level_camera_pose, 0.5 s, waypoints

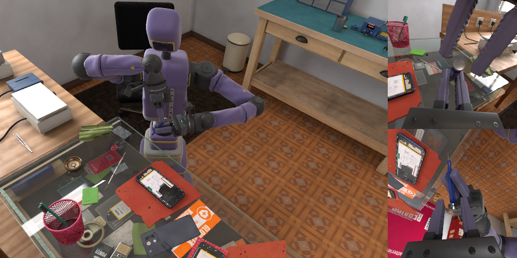R -47 635 707, 21 95 -25, 3 25 97, 24. L -60 685 696, -95 0 -33, -33 0 95, 9. Camera 788, 6 69 72, 100 -9 0
R488659427521595475503525597024 L485671424405500467467500595009

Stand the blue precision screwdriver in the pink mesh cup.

R489662426521594475503525597024 L485671424405500467467500595000
